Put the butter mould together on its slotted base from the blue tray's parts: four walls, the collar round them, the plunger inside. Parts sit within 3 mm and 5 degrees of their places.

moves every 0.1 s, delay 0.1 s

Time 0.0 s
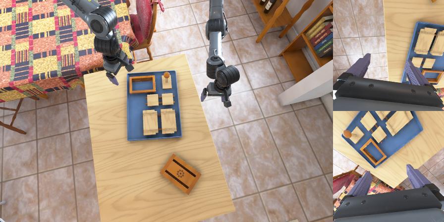C572 R447691358500600499458500409094e394591402 L557715336495600495400495500094e562690421

hold
B502496503
B508488512
B516476523
B524465533
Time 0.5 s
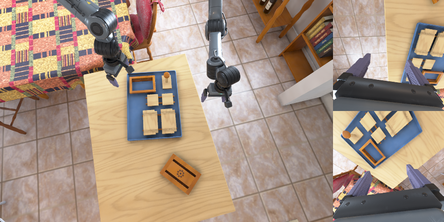C572 R448691352501600500461500408094e392591394 L559715334495600494400495496094e560690419

B529457540
B532453544
B533452545
B532454544
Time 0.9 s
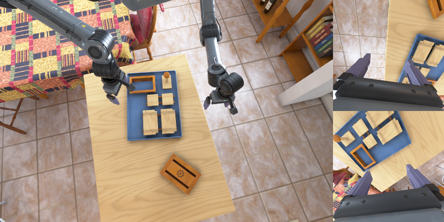C572 R449691328500600500473500404094e389591363 L561715325496600494402495483094e552690409

B528460538
B522468530
B514479521
B506491510
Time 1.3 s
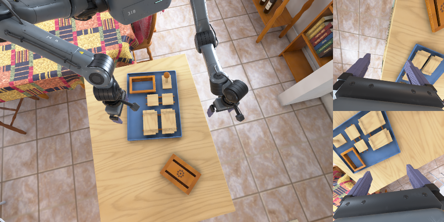C572 R452691310500600500483500401094e390591339 L565715318496600493404495474094e547690402

hold
hold
hold
hold
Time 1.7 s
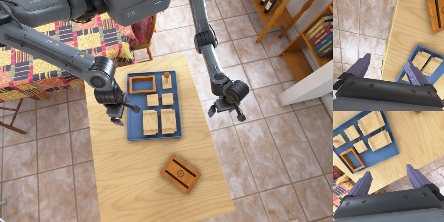C572 R453691311501600500483500401094e390591339 L565715319497600493404495473094e547690402

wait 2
R498499498500501500500
R496497496499502499500
R493496493499503498500e492498505
R491495491499504498500e490498506
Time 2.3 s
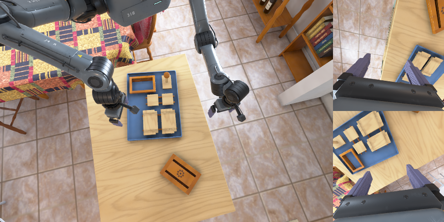C572 R451690309502600499481499402094e388590340 L565715318497600493404495473094e547690402

R489494489499506497500e487499507
R486493488499507496500e484499509
R484491487498507495500e481499511
R483491486498508495500e479500512
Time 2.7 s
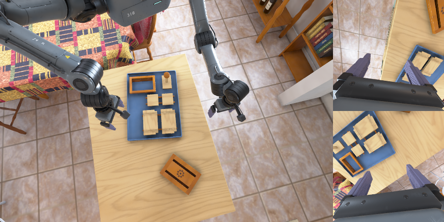C572 R445687304508600496471499404094e381590344 L565715318497600493404495473094e547690402

R482491485498509494500e478502513
R480491485498510493500e476504515
R479492485498511492500e475506516
R479493485499511491500e474508516
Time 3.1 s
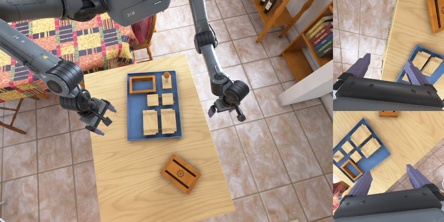C572 R437683297517598491457500410094e370592350 L565715318496600493404495473094e547690402

R479494486499510490500e473511516
R480496487499510489500e473514516
R482498488499510488500e473518516
R485500489500510487500e474521515
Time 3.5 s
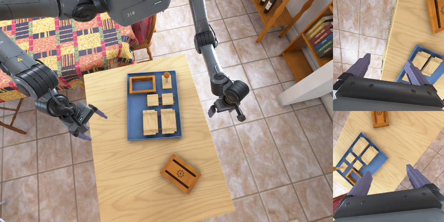C572 R429681292530594487445506417094e361596356 L565715318496600493404495473094e547690402

R488502490501510486500e476524513
R492504491501508486500e478526512
R497506492501507486500
R502507493501506485500
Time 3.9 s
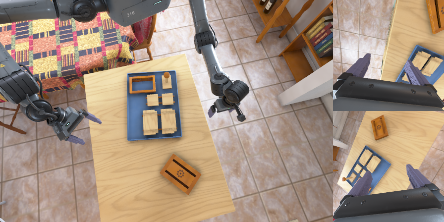C572 R424682287550585483437522426094e349610362 L565715318496600493404495473094e547690402

R509508493501505484500e486535504
R515509494502504485500e490535500
R520509495502502485500e496533496
R525508495502501485500e498533494
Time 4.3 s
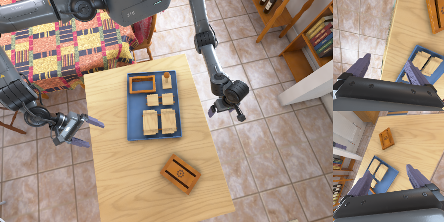C572 R430686284567572482440539430094e344625362 L565715318497600493404495473094e547690402

R531506496502500486500e502532490
R536504497501498487500e506529487
R540502498501497487500e509526485
R542501500501496488500e512524483 Le500500500
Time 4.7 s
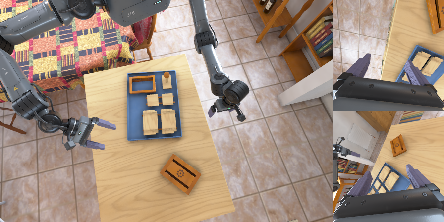C572 R446688283581557485451552430094e347638357 L565715318497600493404495473094e547690402

R544498501501495490500e515521480
R545495502500494491500e517515479
R545494504500494492500e518510480
R544492505499494493500e519508480
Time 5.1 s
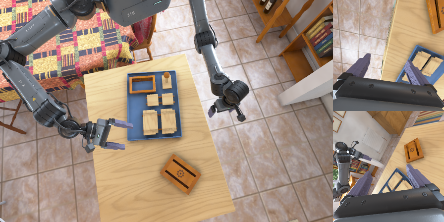C572 R466686284589545493465559427094e354645348 L565715318497600493404495473094e547690402

R543492507499493495500e521504479
R541491508499493496500e521502481
R538489508498493496500e520499483
R534491508497493497500e520496483
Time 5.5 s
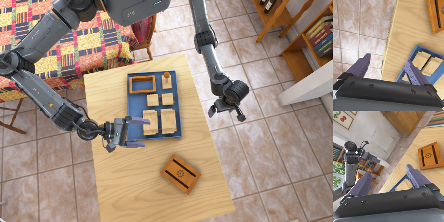C572 R484682287592538503478559423094e364646339 L565715318497600493404495473094e547690402

R532490508497494498500e519492484
R529491508497495499500e518491485
R525491507497495500500e517493488
R522492506497495500500e516491489
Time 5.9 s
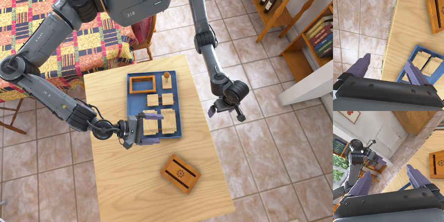C572 R497678291592537509486556418094e372643333 L565715318497600493404495473094e547690402

R519493506497496500500e513490492
R515494506498497500500e511492492
R513495505498497500500e510493493
R511496503498497500500e509492494
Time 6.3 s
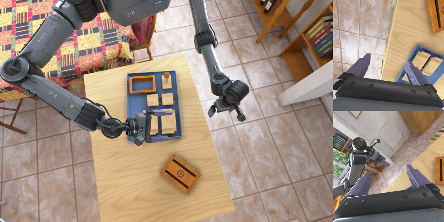C572 R504676293592537513491553416094e377639330 L565715318497600493404495473094e547689402

R508497502498498501500e507495496
R505497502e504494498
R503498502
hold
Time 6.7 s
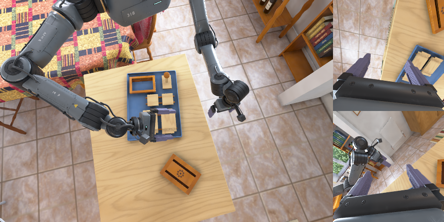C572 R507674294591538514492551415094e379637329 L565715318497600493404495473094e547690402

hold
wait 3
L501499499499502499500
L503497498499505497500
L505495498499508495500
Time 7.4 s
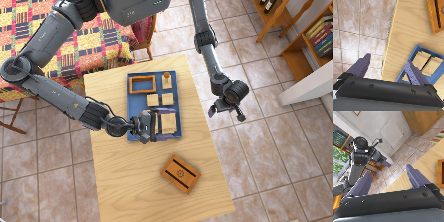C572 R507674294591538514492551415094e379637329 L565715318498600493403496476094e547690402

L506493496498510494500
L508491495497513492500
L509489494497516490500
L509488493497519489500e509498501
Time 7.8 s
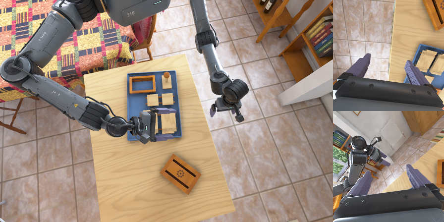C572 R507674294591538514492551415094e379637329 L568711316507599489400506493094e549690403

L509486492497522487500e511497501
L510484492498524484500e511497503
L509482491499526483500e511497503
L508481490500529481500e511498503
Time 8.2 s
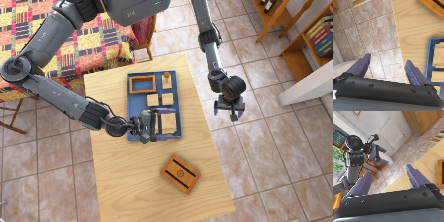C572 R507674294591538514492551415094e379637329 L573704313523595481408528527094e554688403

L506480490501531479500e512498504
L504479490503532477500e513497505
L502478489505534475500e514496505
L499479490507535473500e514496505
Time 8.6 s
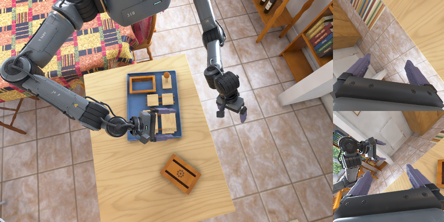C572 R507674294591538514492551415094e379637329 L575695308541585468445552565094e560687405

L496479490508536471500e515496506
L493481491510536470500e515496507
L489483491513536468500e515496507
L486485492514536466500e515495508
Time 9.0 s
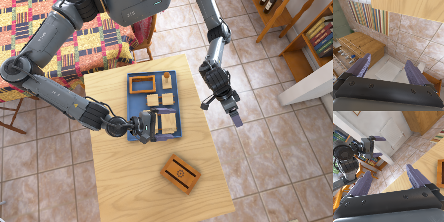C572 R507674294591538514492551415094e379637329 L573686304554569452512550586094e567685408

L483489494515536465500e516495508
L480493496516536464500e515496509
L477496498517535462500e515495510
L475500500518534462500e516494510
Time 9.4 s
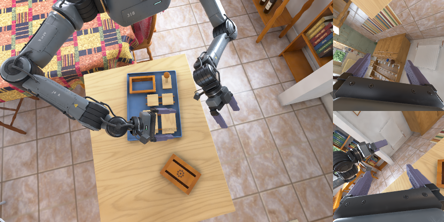C572 R507674294591538514492551415094e379637329 L564682302556552435574505568094e574682412

L473505503518533461500e516494511
L472509506518532461500e515494511
L472513509518531461500e515494511
L472516511517531461500e515494512
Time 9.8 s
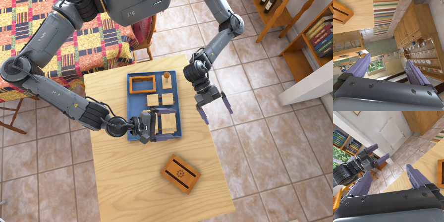C572 R507674294591538514492551415094e379637329 L552685303547540421580443519094e581679417

R501500500 L472520514516530462500e514495513
L472522517515529463500e513495513
L473524520514528464500e512495513
L475526522513527466500e512495513
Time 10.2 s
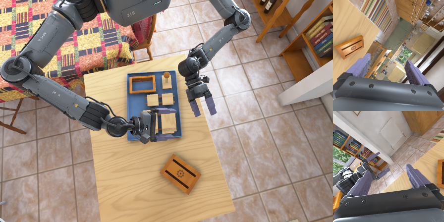C572 R507674294591538514492551415094e379637329 L541692309533537413540411477094e586677421

L477526523512526468500e511495513
L479526525511525470500e511496514
L480526527510524472500e510496513
L482525527509524474500e509496512
